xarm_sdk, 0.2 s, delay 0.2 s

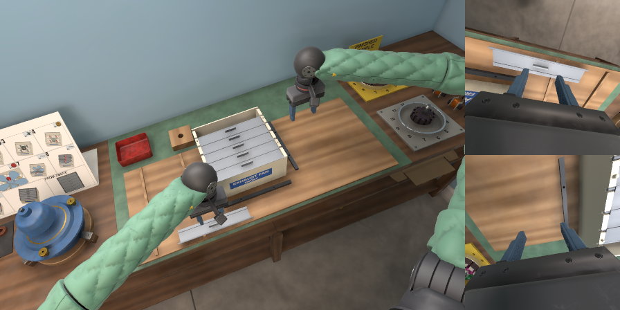R 609 -552 153, 0 -1 -100, 49 87 -1, 70. L 630 -89 89, 0 6 -100, 49 87 5, 54. Base. Camera 289 65 879, 45 -38 -81, -75 -65 -11
right.set_servo_cartesian([609.3, -552.5, 152.7, -179.6, 0.3, 150.7])
right.set_gripper_position(540)
left.set_servo_cartesian([629.7, -89.1, 88.6, 176.9, -2.0, 150.8])
left.set_gripper_position(416)
base.move(0.0, 0.0, 0.0)

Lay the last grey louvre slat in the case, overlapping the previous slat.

right.set_servo_cartesian([609.3, -553.0, 152.6, -179.6, 0.3, 150.7])
left.set_servo_cartesian([629.6, -89.9, 77.5, 176.8, -2.0, 150.8])
